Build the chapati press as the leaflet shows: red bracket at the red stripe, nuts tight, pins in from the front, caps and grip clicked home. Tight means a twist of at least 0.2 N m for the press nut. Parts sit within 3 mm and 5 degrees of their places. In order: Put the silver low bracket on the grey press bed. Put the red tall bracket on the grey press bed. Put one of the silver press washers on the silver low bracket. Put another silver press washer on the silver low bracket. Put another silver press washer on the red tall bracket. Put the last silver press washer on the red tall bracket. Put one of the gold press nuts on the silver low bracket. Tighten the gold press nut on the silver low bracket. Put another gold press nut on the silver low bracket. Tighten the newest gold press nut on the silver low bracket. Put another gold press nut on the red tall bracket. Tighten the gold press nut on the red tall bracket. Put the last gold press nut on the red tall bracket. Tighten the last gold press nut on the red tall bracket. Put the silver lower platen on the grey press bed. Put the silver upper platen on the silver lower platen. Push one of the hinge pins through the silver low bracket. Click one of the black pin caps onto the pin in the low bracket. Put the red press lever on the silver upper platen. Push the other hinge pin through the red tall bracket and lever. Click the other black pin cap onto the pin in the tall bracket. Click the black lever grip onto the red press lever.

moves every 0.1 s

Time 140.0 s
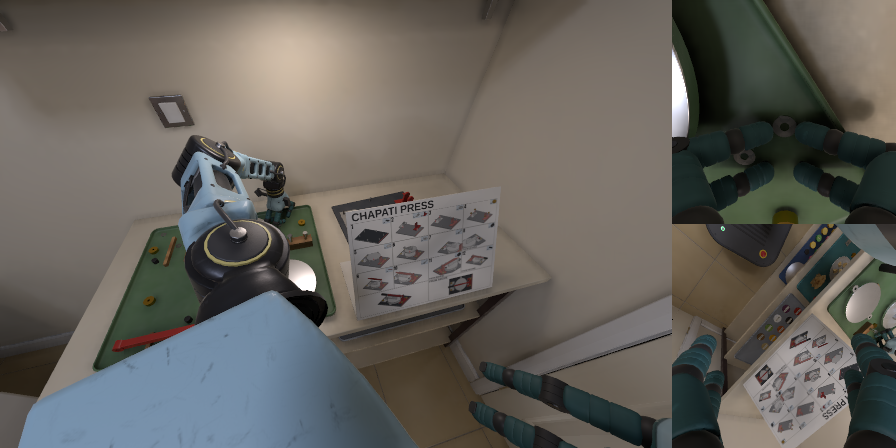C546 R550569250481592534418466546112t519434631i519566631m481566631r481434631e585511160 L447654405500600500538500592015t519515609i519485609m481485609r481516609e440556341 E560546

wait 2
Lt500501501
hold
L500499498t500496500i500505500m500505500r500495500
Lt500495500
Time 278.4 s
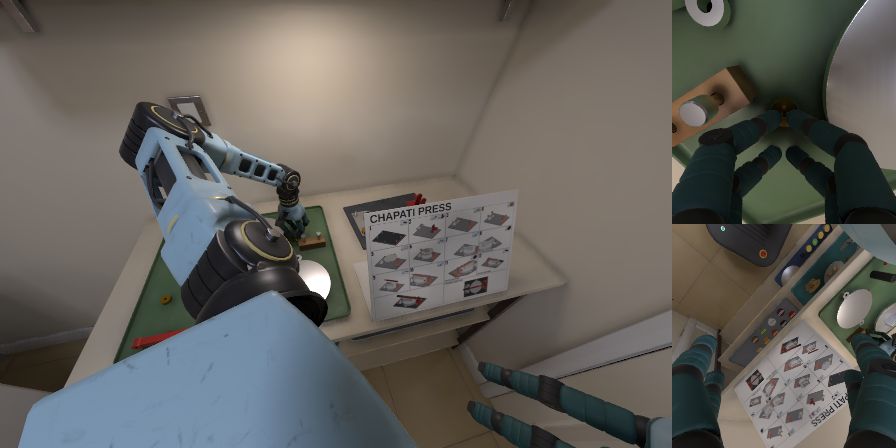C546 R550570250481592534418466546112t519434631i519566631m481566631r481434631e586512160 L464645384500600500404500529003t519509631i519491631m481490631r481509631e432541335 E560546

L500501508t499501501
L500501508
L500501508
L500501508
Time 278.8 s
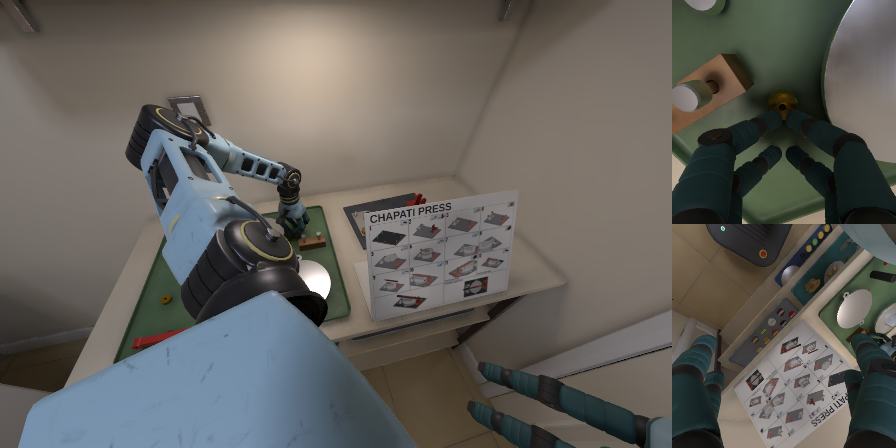C546 R550570250481592534418466546112t519434631i519566631m481566631r481434631e586512160 L464645386500600500404500529002t518509631i519491631m481490631r481509631e433542336 E560546

L500501509t500502500
L499501508
hold
Lt500499500
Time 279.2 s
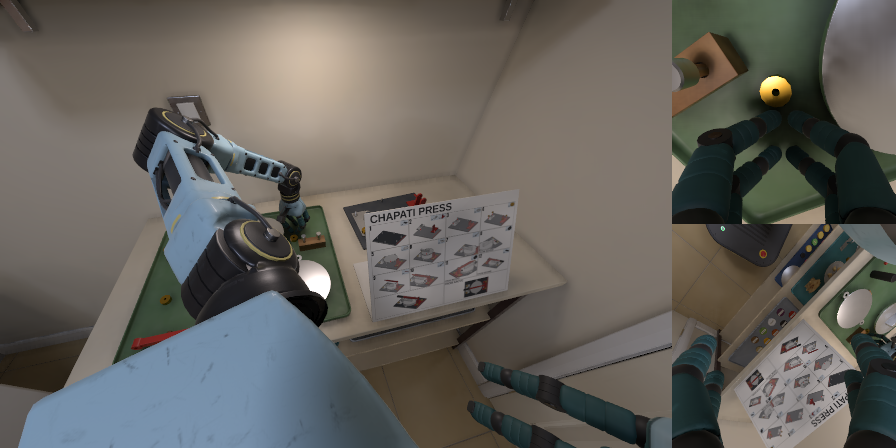C546 R550569250481592534418466546112t519434631i519566631m481566631r481434631e586512159 L464646388500600500404500529005t518511631i519490631m481490631r481509631e434543336 E560546

hold
hold
L500499499
hold
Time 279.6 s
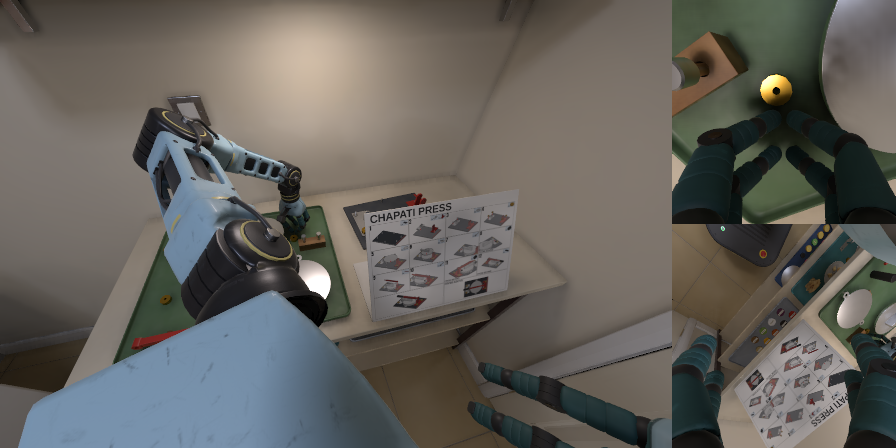C546 R550569250481592534418466546112t519434631i519566631m481566631r481434631e586512160 L464646389500600500404500529004t518510631i519490631m481490631r481509631e433543336 E560546

L500493500
L500484500500500501500
L500474499
L500469499
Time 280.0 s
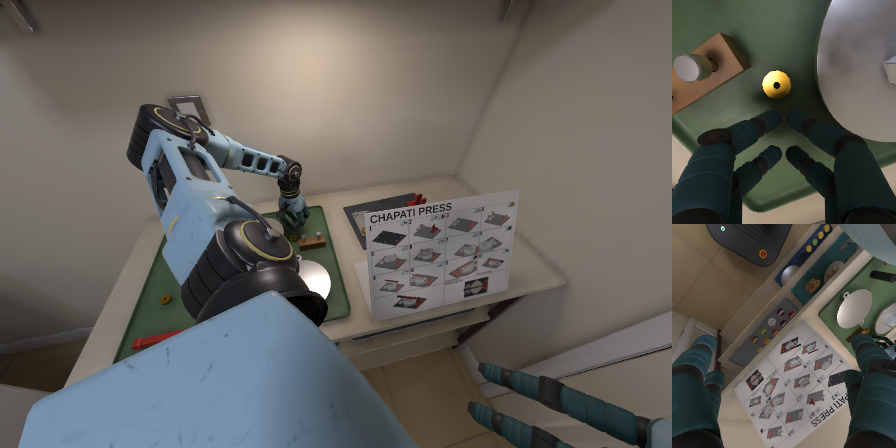C546 R550569250481592534418466546112t519434631i519566631m481566631r481434631e586512159 L464640389500600500404499529004t518510631i519490631m481490631r481509631e433542335 E560546

L500474499
hold
L500494499
hold
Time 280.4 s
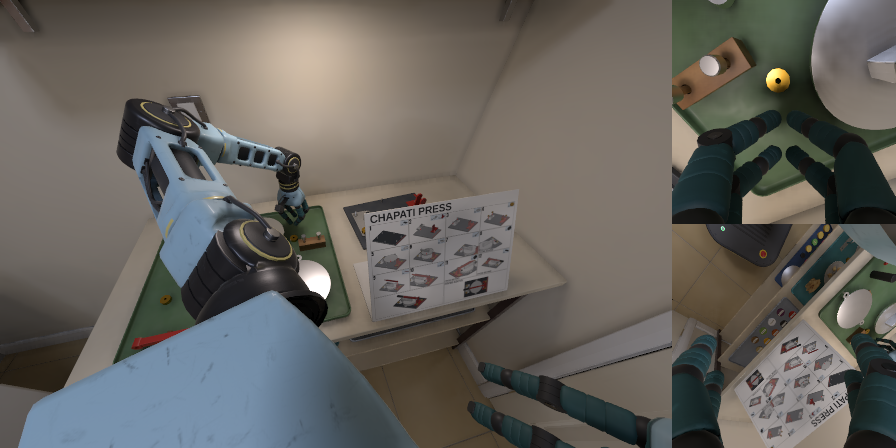C546 R550569250481592534418466546112t519434631i519566631m481566631r481434631e586512160 L464635389499600500404499529004t518510631i519490631m481490631r481509631e431539334 E560546

hold
hold
L501494497500510500500t500509500i500491500m500491500r500509500
L502488496500519500500t500519500i500481500m500481500r500519500
L503484496500527499500m500482500r500518500
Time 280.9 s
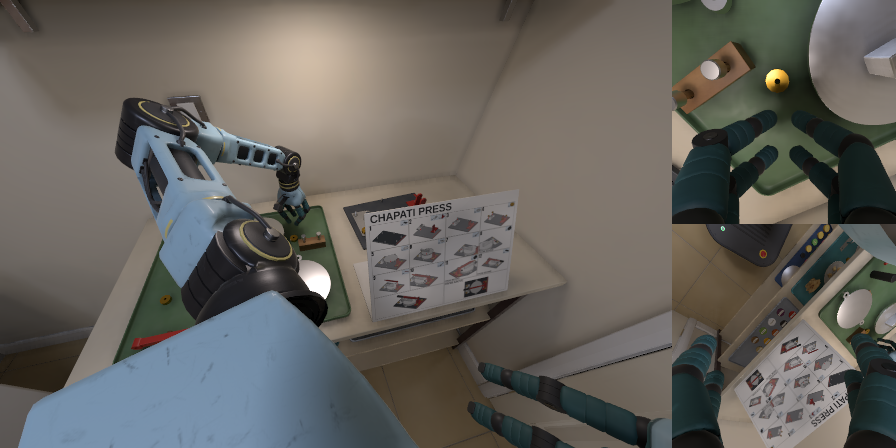C546 R550569250481592534418466546112t519434631i519566631m481566631r481434631e586512159 L465634389499600500407499537018t518518632i519483631m481484631r481516631e431539333 E560546

L504484496500528499500
L503488496500521499500
hold
hold
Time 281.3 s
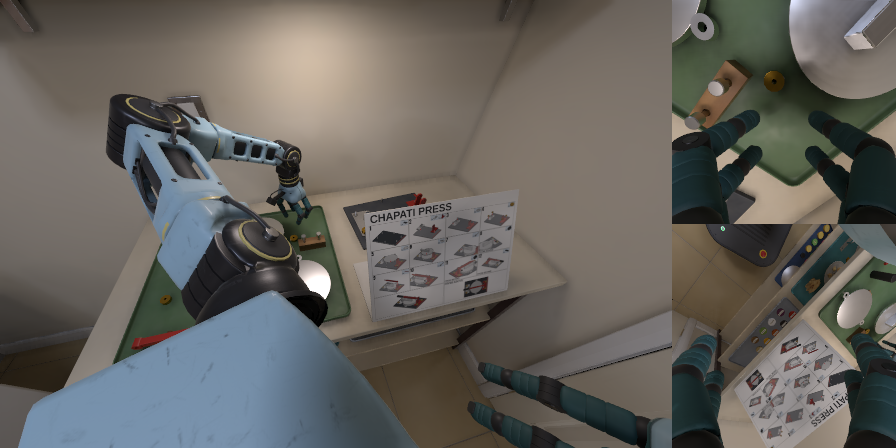C546 R550569250481592534418466546112t519434631i519566631m481566631r481434631e586512160 L466630388500600500420500560041t518529631i519471631m481472631r481528631e430537332 E560546

hold
hold
L498500494500490500500t500496499i500505499m500505499r500495499
L496500489500480501500t500486496i500521494m500520494r500480494e496497495
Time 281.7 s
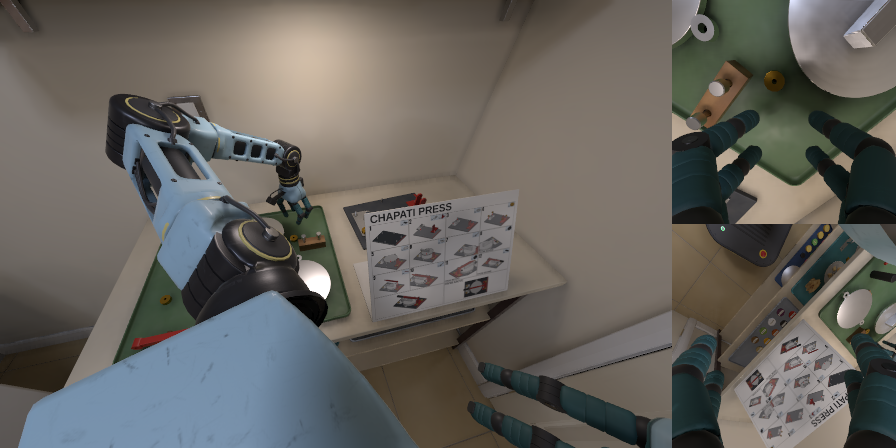C546 R550569250481592534418466546112t519434631i519566631m481566631r481434631e586512159 L466630387501600500419500559040t518528631i519472631m481472631r481528631e429537331 E560546

L495500485500472501500t500494499i500508499m500507499r500492499
L495499485500472501500t500485495i500523492m500522492r500477492
L496499488500479500500t500505502i500493503m500493503r500507503
Li500491503
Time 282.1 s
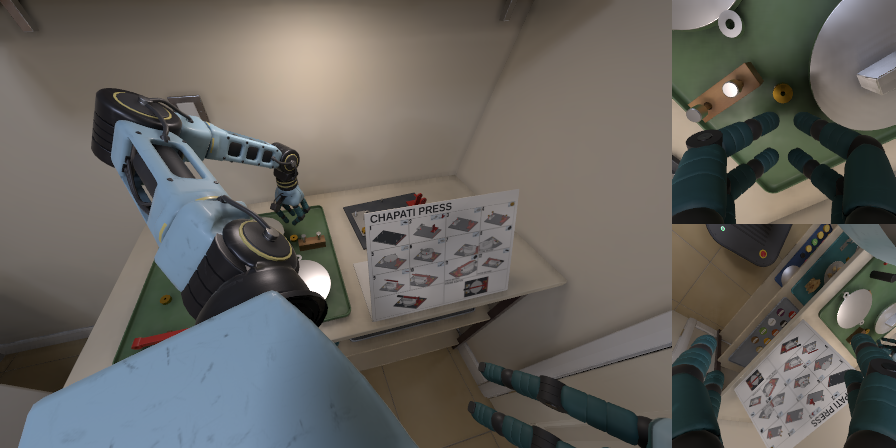C546 R550569250481592534418466546112t519434631i519566631m481566631r481434631e586512160 L464630383499600500405499532010t518515628i519489627m481489627r481511627e428535329 E560546

hold
hold
hold
hold
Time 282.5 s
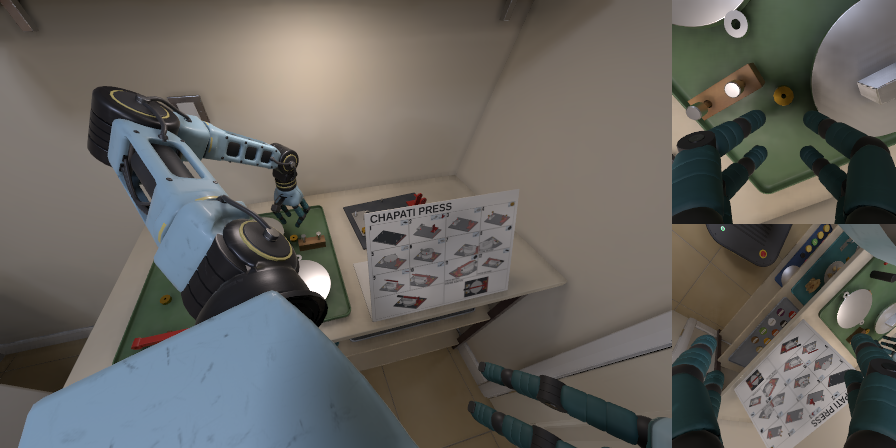C546 R550569250481592534418466546112t519434631i519566631m481566631r481434631e586512159 L464630383500600500404500528032t518524631i519476631m481476631r481523631e428534329 E560546

L500520499
L500540499500501500500
L500546499
L500537499
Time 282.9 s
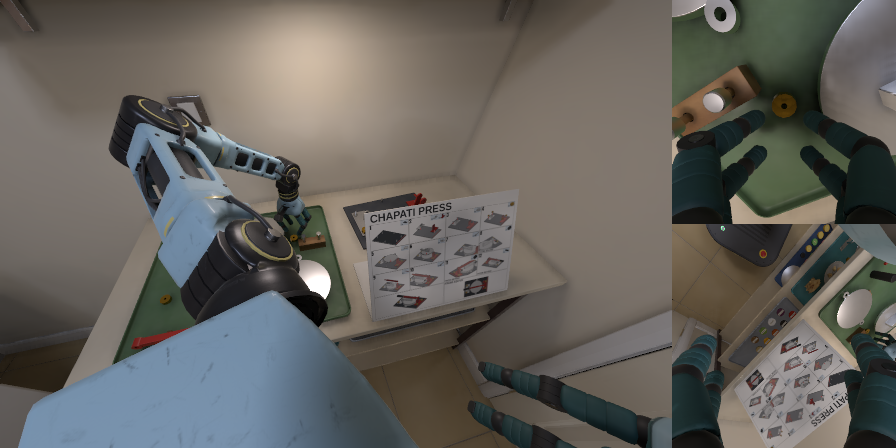C546 R550569250481592534418466546112t519434631i519566631m481566631r481434631e586512160 L464641383500600499404500529032t518524631i519476631m481476631r481524631e430538333 E560546

L500521498
hold
hold
hold
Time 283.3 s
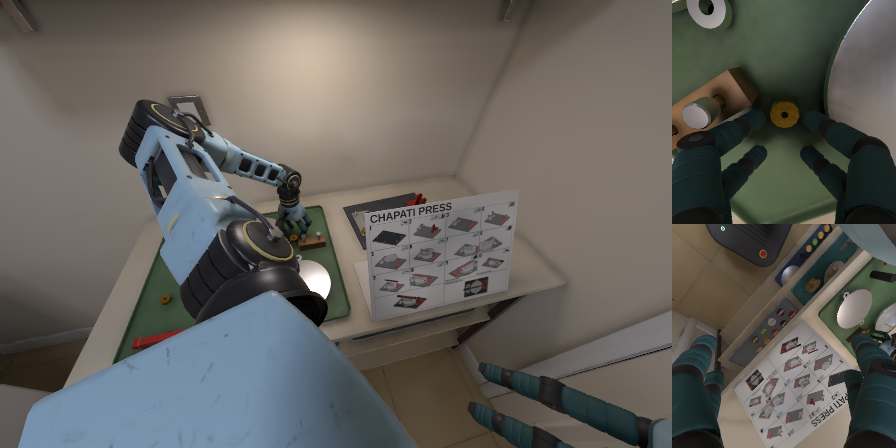C546 R550569250481592534418466546112t519434631i519566631m481566631r481434631e586512159 L464645383500600500404500529032t518524631i519476631m481476631r481524631e432540334 E560546

hold
hold
hold
L500502500500500499500
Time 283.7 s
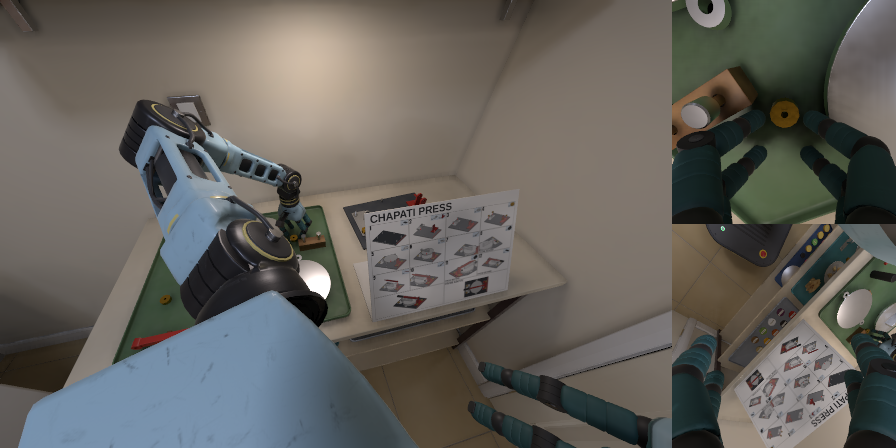C546 R550569250481592534418466546112t519434631i519566631m481566631r481434631e586512159 L464645383500600500404500529032t518524631i519476631m481476631r481524631e432540334 E560546

L499505500
L499508500
L499509500
L500506499
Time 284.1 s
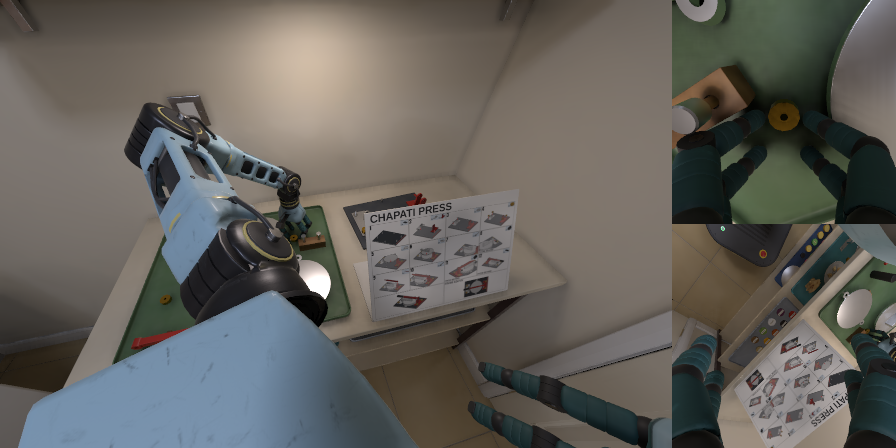C546 R550569250481592534418466546112t519434631i519566631m481566631r481434631e586512160 L464648383500600500404500529031t518523631i519476631m481476631r481524631e433541335 E560546

hold
L499502498
hold
hold
Lt500496501i500506500m500505500r500494500
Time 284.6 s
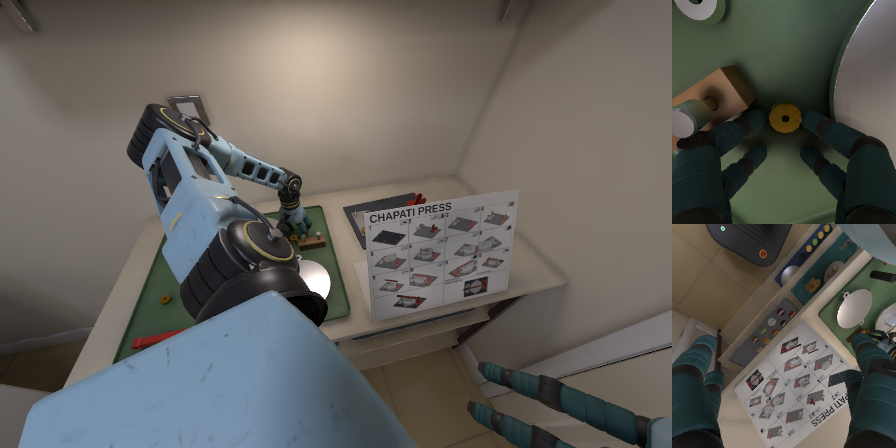C546 R550569250481592534418466546112t519434631i519566631m481566631r481434631e586512160 L464648383500600500404500529030t518522631i519476631m481476631r481524631e433542336 E560546

hold
Lt500496500m500505500
Lt500501500i500501500m500505500r500494500
Lm500505500r500494500
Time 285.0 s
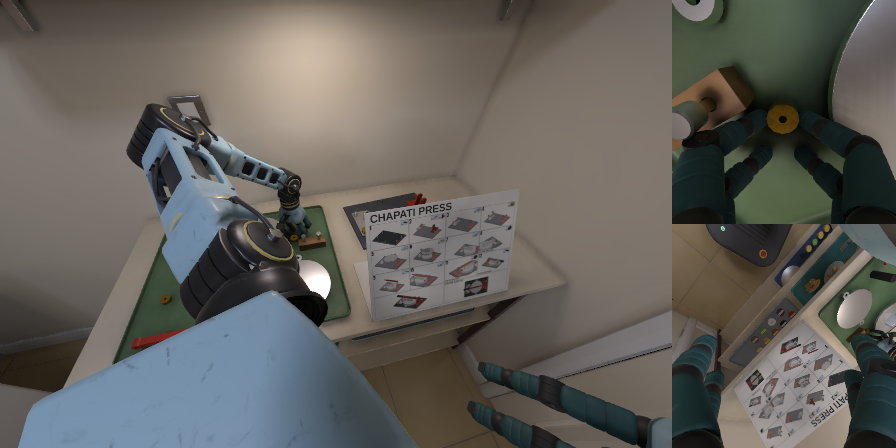C546 R550569250481592534418466546112t519434631i519566631m481566631r481434631e586512160 L464648383500600500404500529024t518520631i519479632m481482631r481517631e433542336 E560546

Lm500505500r500494500
Lm500505500r500494500
Lm500505500r500494500
Lm500505500r500494500
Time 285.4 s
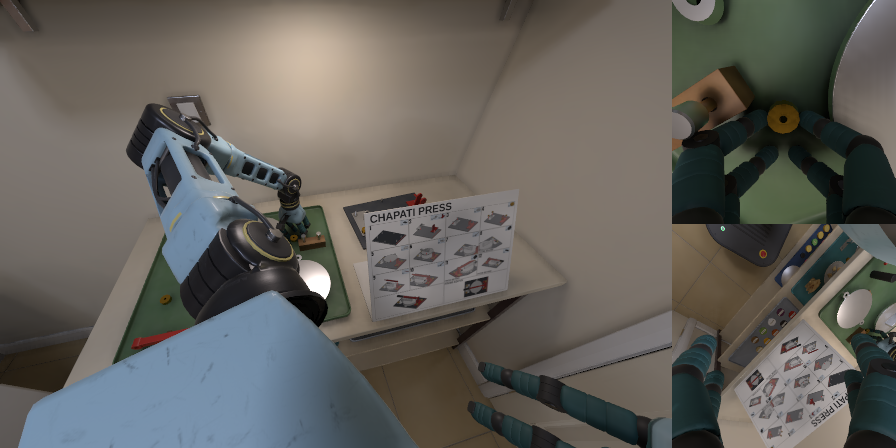C546 R550569250481592534418466546112t519434631i519566631m481566631r481434631e586512160 L464648383500600500404500529025t518520631i519479632m481488631r481511632e433542336 E560546

Lm500505500r500494500
Lm500505500r500493499
Lm500505500
Lt500496499i500506498m500504498r500494497
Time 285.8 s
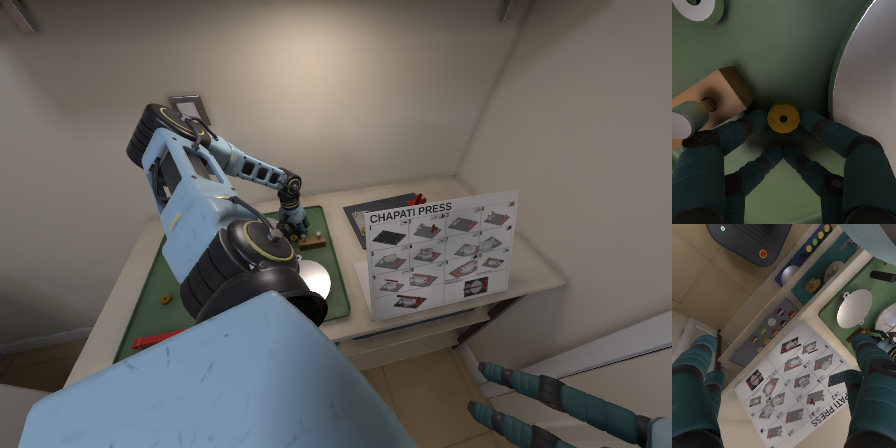C546 R550569250481592534418466546112t519434631i519566631m481566631r481434631e586512160 L464648383500600500404500529025t518520631i519479632m481493632r481507632e433542336 E560546

Lt500491497i500515495m500512494r500488493
Lt500485495i500523491m500519489r500480489
Lt500485494i500524490m500520488r500479488
hold
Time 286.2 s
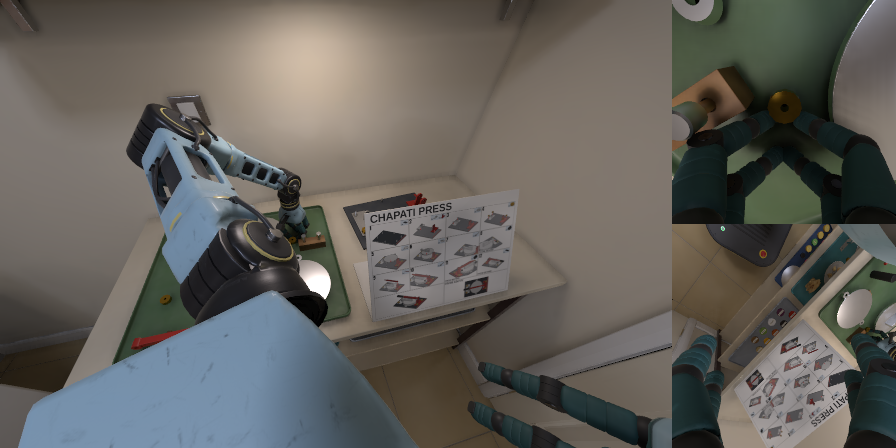C546 R550569250481592534418466546112t519434631i519566631m481566631r481434631e586512159 L464649383500600500404500529001t518510628i519493627m481494630r481505630e433542336 E560546

Lt500492497i500513495m500514493r500485493
Lt500497500i500505499m500518492r500482491
Lt500504504i500494505m500502501r500499501
Lt500503504i500495505
Lt500501503i500497504r500499500
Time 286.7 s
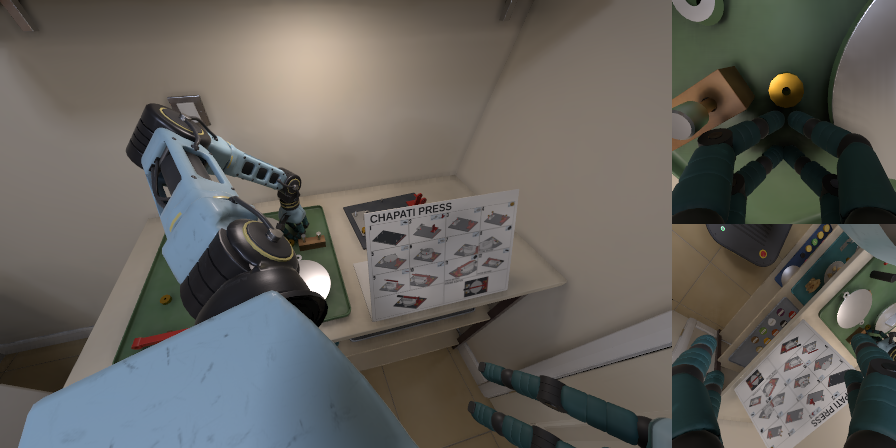C546 R550569250481592534418466546112t519434631i519566631m481566631r481434631e586512160 L464648383500600500404500529004t518511631i519492630m481493632r481506632e433542336 E560546

L500499499t500502501i500496502m500498500r500503500
Lt500513500i500485500m500483499r500518499
Li500485500
Lm500485499r500516499
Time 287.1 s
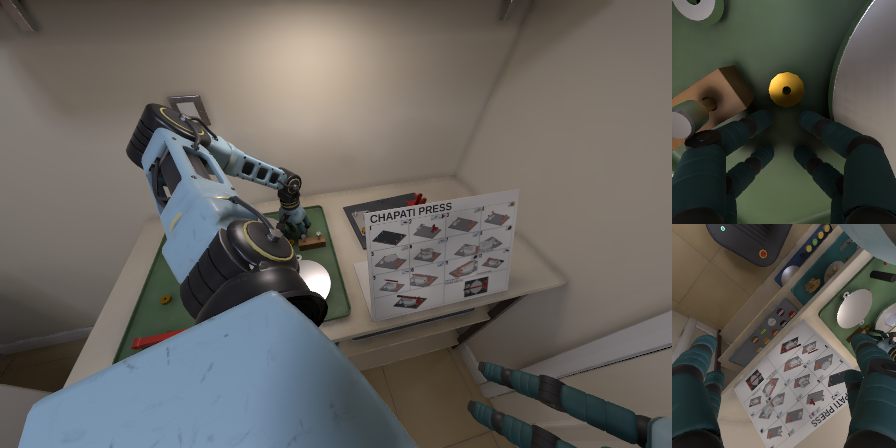C546 R550569250481592534418466546112t519434631i519566631m481566631r481434631e586512160 L464648383501600500404501529025t518521631i519480631m481481631r481520631e433542336 E560546

Lr500508500
Lm500497500r500503500
Lt501503500
hold
Lt501504500
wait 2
Lt500503501
hold
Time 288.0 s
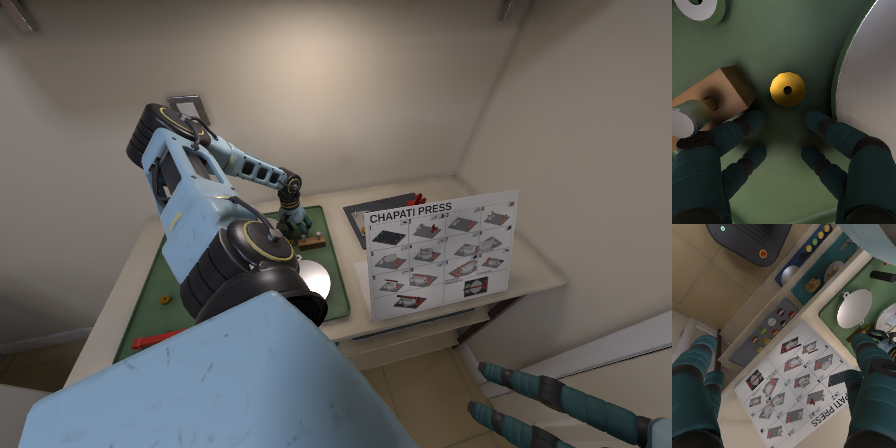C546 R550569250481592534418466546112t519434631i519566631m481566631r481434631e586512160 L464648383500600500404500529032t519524631i519476631m481476631r481524631e433542336 E560546

L499494499t499503501
L498478499
L499461499
L499448499t500499500
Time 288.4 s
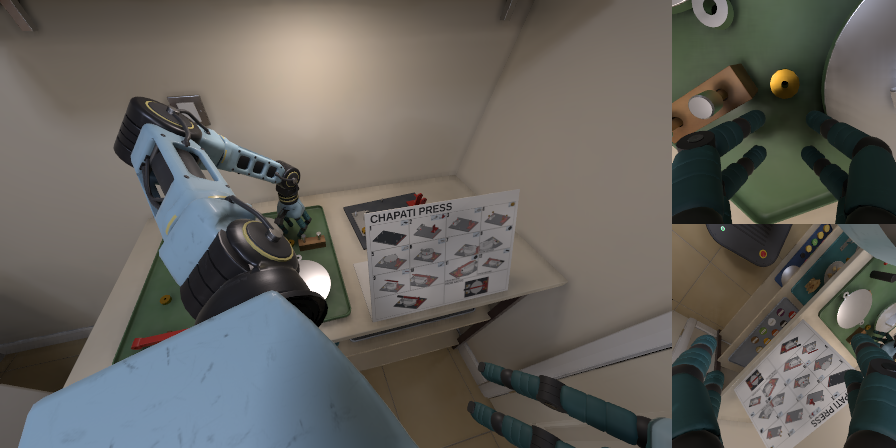C546 R550569250481592534418466546112t519434631i519566631m481566631r481434631e586512159 L464641383500600500404500529034t518526631i519476631m481476631r481524631e431539333 E560546

L500449498t500498500
L500464498
hold
hold
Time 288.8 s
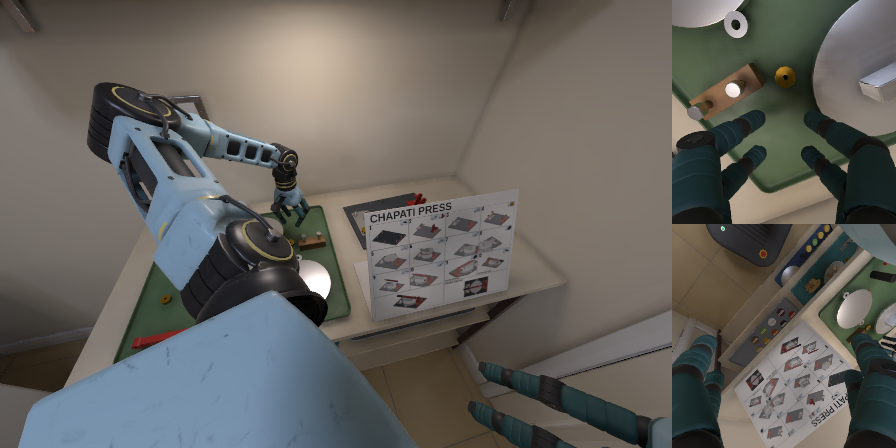C546 R550569250481592534418466546112t519434631i519566631m481566631r481434631e586512160 L464630383500600500404500529032t518525631i519476631m481476631r481524631e428533329 E560546

hold
hold
L496495487t500497500i500502500m500503500r500497500
L493492477t500495499i500506499m500506499r500494499
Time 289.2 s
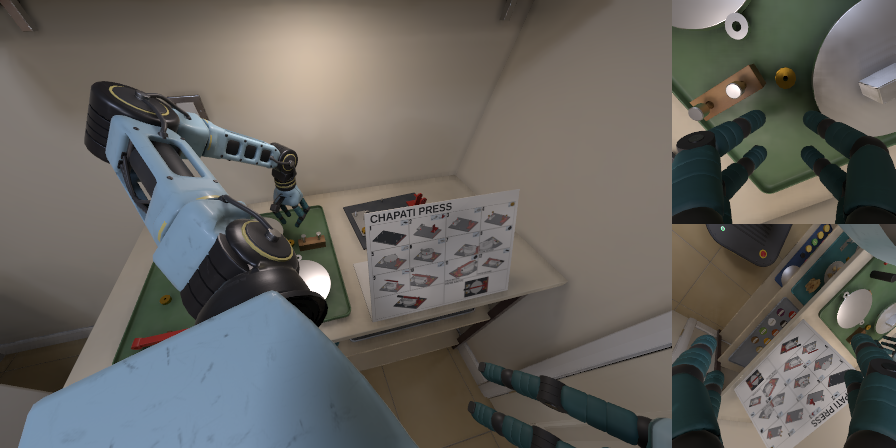C546 R550569250481592534418466546112t519434631i519566631m481566631r481434631e586512159 L464629381500600500404500529030t518523631i519477631m481477631r481523631e428533328 E560546

L492493477t500486495i500521493m500521493r500479493
Lt500495498i500507498m500507498r500493498
Lt500487495i500519492m500519492r500481492
Lt500505503i500491503m500492503r500508503
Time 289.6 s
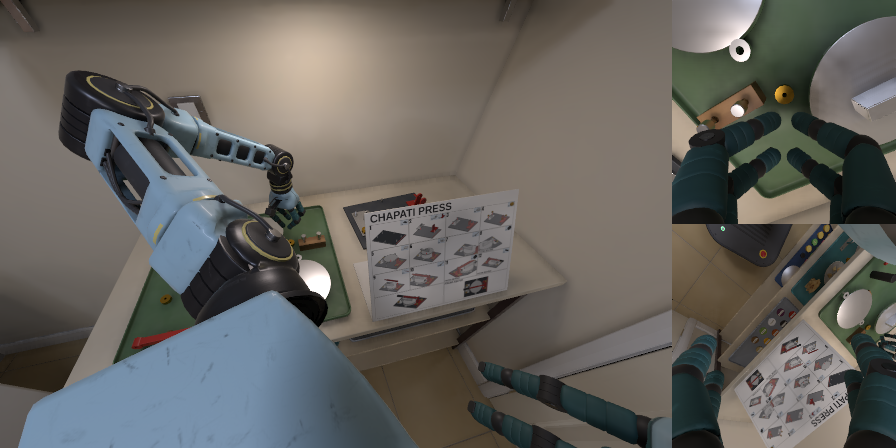C546 R550569250481592534418466546112t519434631i519566631m481566631r481434631e586512160 L462628377500600500404500529003t518511627i519493626m481492626r481508626e426529325 E560546

hold
hold
L500513498500499501500t500497501i500500502m500500502r500500502e501507505
L500527499t500495500i500503501m500503501r500497501e505514512
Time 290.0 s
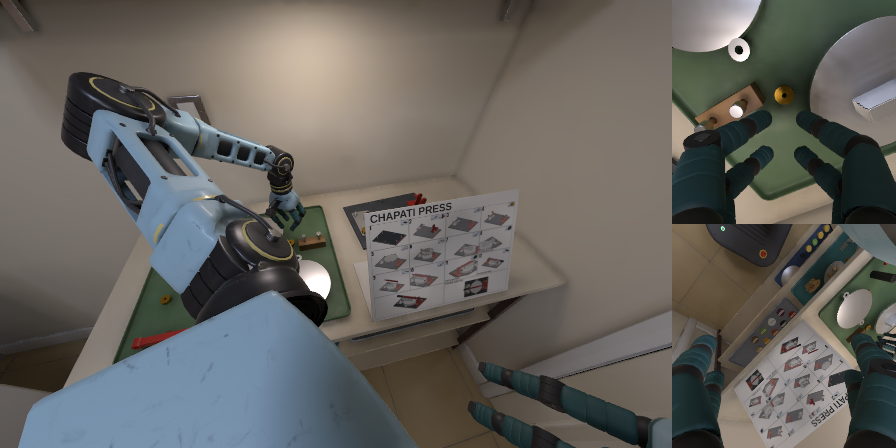C546 R550569250481592534418466546112t519434631i519566631m481566631r481434631e586512160 L462630377500600500404500529017t518516631i519483631m481484631r481517631e426530326 E560546

L500535499t500495500
L500533500t500495500i500504500m500505500r500496500
L500527499i500505500m500505500r500495500
L500522499t500497499i500505499m500505499r500495499
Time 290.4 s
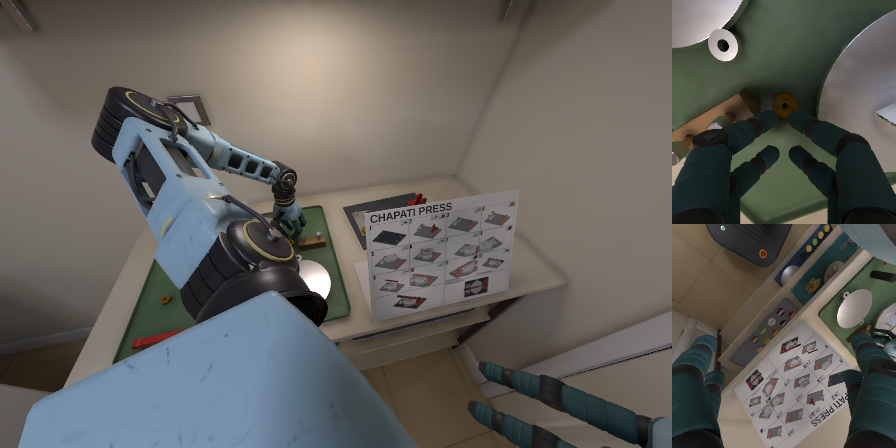C546 R550569250481592534418466546112t519434631i519566631m481566631r481434631e586512159 L462641377500600499404500528007t518511631i519488631m481489631r481512631e429535330 E560546

L499514498t500488495i500518492m500517492r500482492
Lt500496499i500505498m500506498r500495498
Lt500491496i500512494m500513494r500487494
Lt500504501i500496502m500496502r500504502
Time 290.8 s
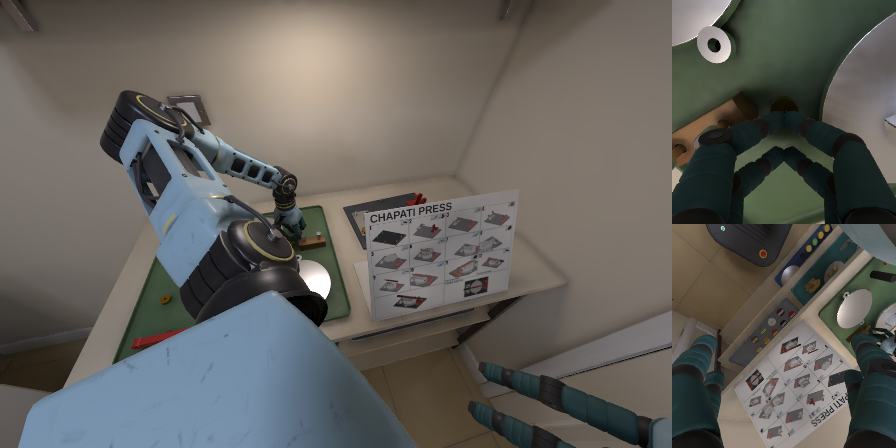C546 R550569250481592534418466546112t519434631i519566631m481566631r481434631e586512160 L462644377500600500404500528000t518506629i519494629m481494629r481506629e430536332 E560546

Lt500503501
hold
L500500498
L500502498t500501501i500499501
L500503498
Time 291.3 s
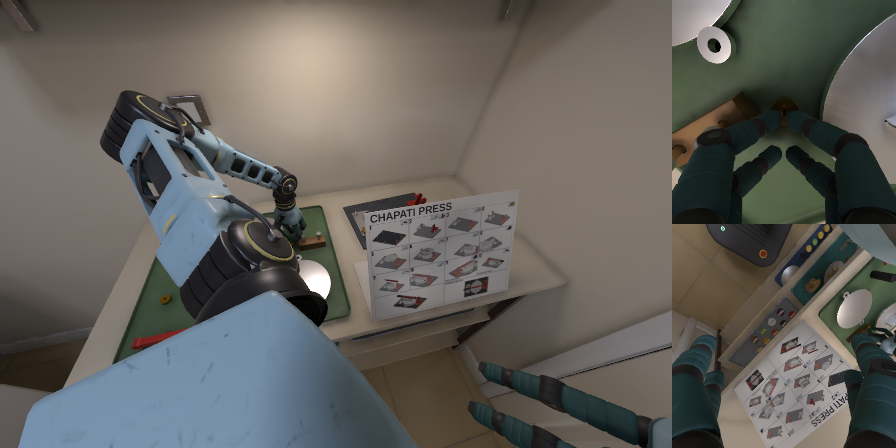C546 R550569250481592534418466546112t519434631i519566631m481566631r481434631e586512160 L462644377500600500404500528003t518509631i519490631m481490631r481510631e430537332 E560546

L500504498501501500500
L500505498
L500505498
L500499499500500500500
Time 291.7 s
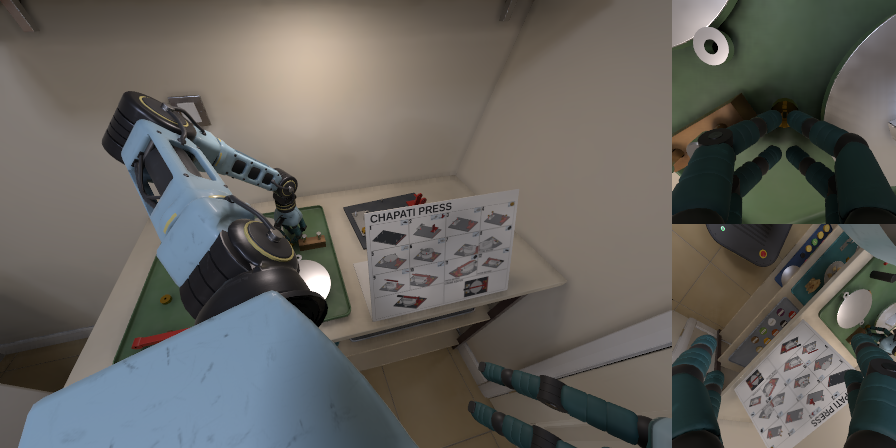C546 R550569250481592534418466546112t519434631i519566631m481566631r481434631e586512160 L462645377500600500404499529003t518510631i519491631m481490631r481510631e430537333 E560546

hold
hold
hold
Lt501500500
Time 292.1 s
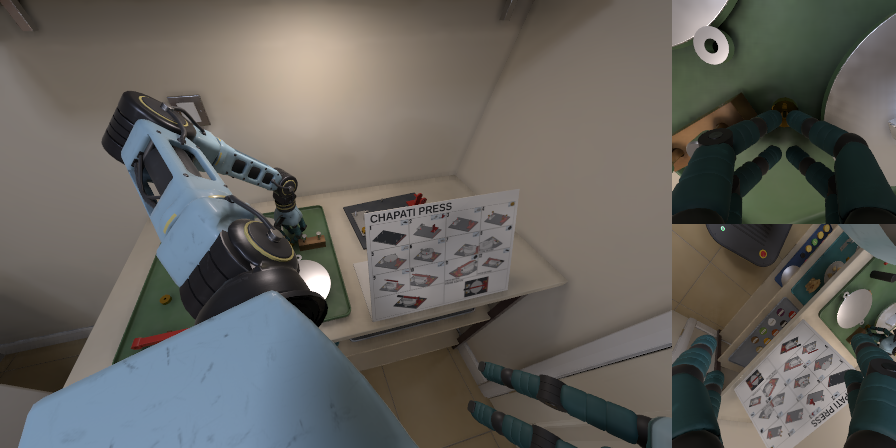C546 R550569250481592534418466546112t519434631i519566631m481566631r481434631e586512160 L462645377500600500404500529003t518510631i519490631m481490631r481510631e430537332 E560546

hold
hold
L501500500
L502501501t499500500
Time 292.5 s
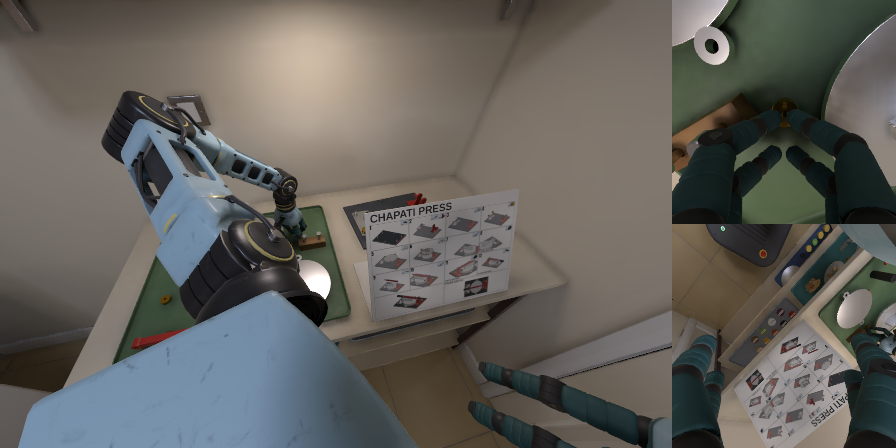C546 R550569250481592534418466546112t519434631i519566631m481566631r481434631e586512160 L462645377500600500404500529003t519510631i519490631m481490631r481510631e430537332 E560546

L504502503
L506502505
L508502506
L510501507
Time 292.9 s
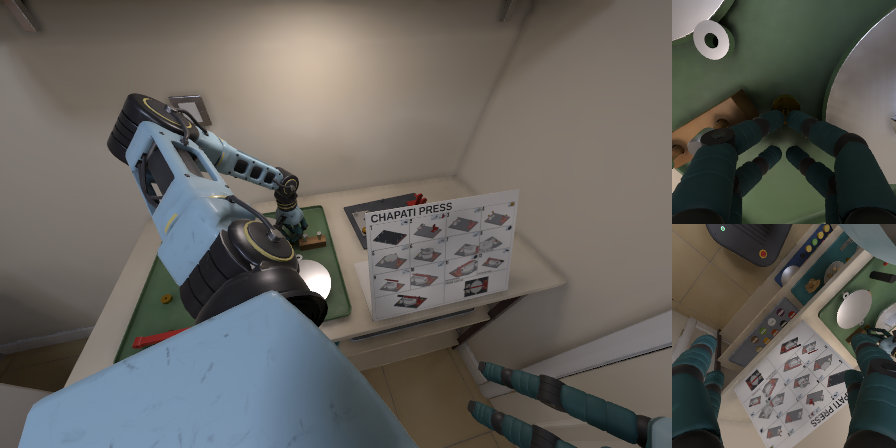C546 R550569250481592534418466546112t519434631i519566631m481566631r481434631e587512160 L464645379500600500404500530000t518510631i519493631m481490631r481510631e432538334 E560546

L511501508i500496501
L513501508i500494501
L513501507i500492501
L510501506501499501500i500496501
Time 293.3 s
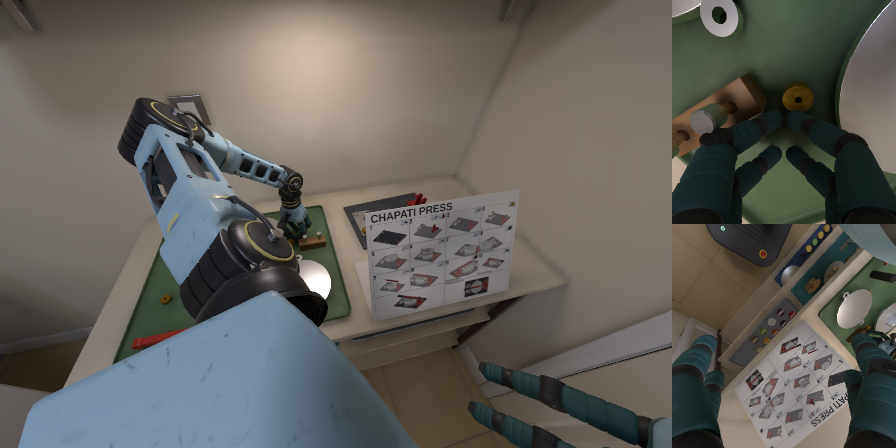C546 R550569250481592534418466546112t519434631i519566631m481566631r481434631e586512159 L467645381500600500404500529004t518510631i519490631m481490631r481510631e432540334 E560546

L507499505
L505499505i500501500
L503499503
hold
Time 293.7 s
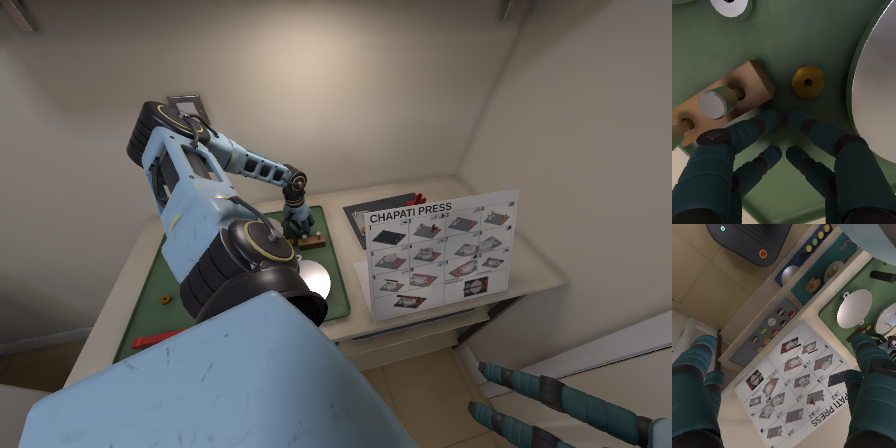C546 R550569250481592534418466546112t519434631i519566631m481566631r481434631e586512160 L469646383500600500404500529005t518510631i519489631m481490631r481510631e433541336 E560546

hold
hold
Li500501500
hold
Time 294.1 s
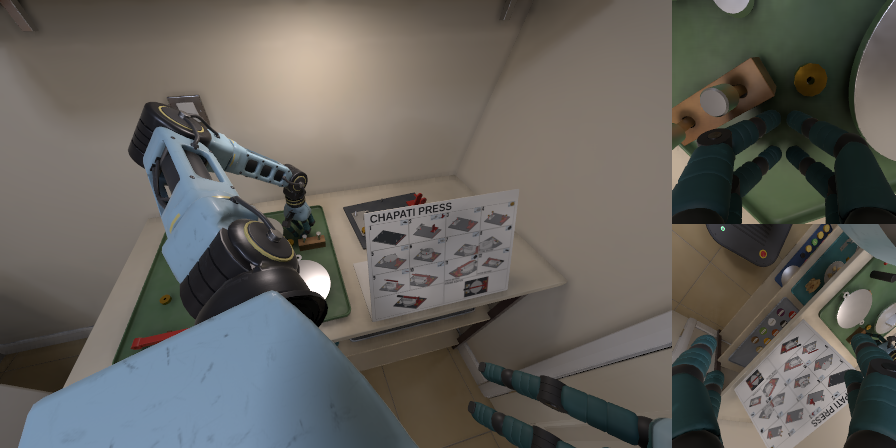C546 R550569250481592534418466546112t519434631i519566631m481566631r481434631e586512159 L469646383500600501404500529004t518510631i519490631m481490631r481510631e433541336 E560546

L499494499
L499486499
L499475499499500500500
L499468499
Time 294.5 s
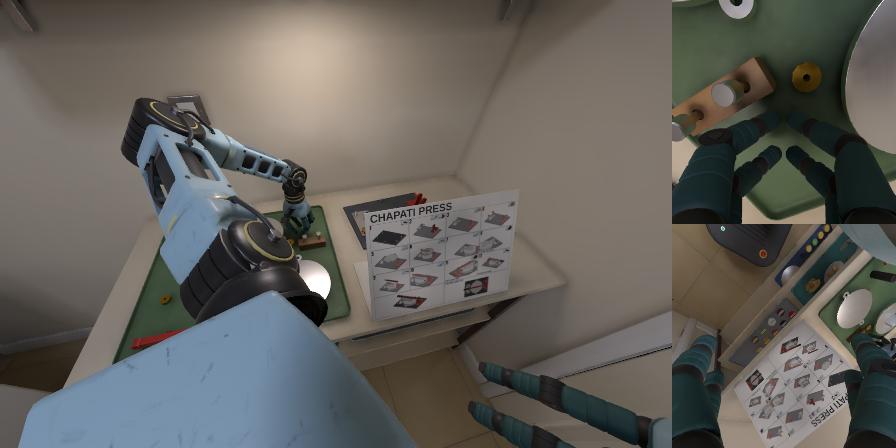C546 R550569250481592534418466546112t519434631i519566631m481566631r481434631e586512159 L469641383500600500404500529004t518510631i519490631m481490631r481510631e432539335 E560546

L499472498
hold
L500493499
hold
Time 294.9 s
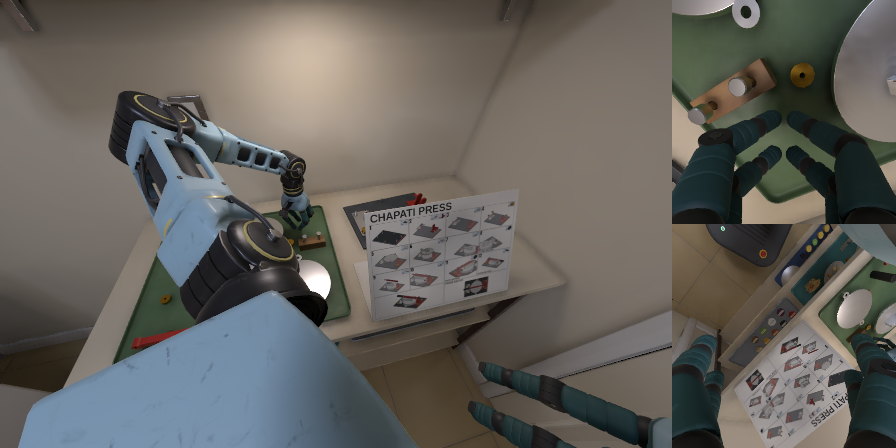C546 R550569250481592534418466546112t519434631i519566631m481566631r481434631e586512160 L469635383500600500404500529004t518510631i519490631m481490631r481510631e431537333 E560546

hold
hold
L499481498501496500500t500508500i500492500m500492500r500508500
L498463498501491500500t500519500i500481500m500481500r500519500
